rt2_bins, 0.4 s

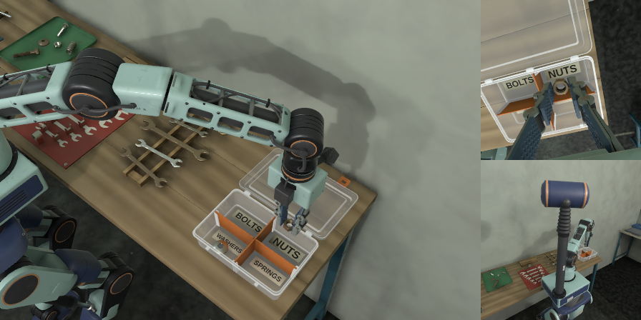R 365 -581 916, -1 1 -100, 1 -100 -1, 26. Base. Camera -140 -866 1851, 48 40 -79, 64 -77 0

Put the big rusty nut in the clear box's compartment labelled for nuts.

0 127 120 119 128 128 128 255 128 128 128
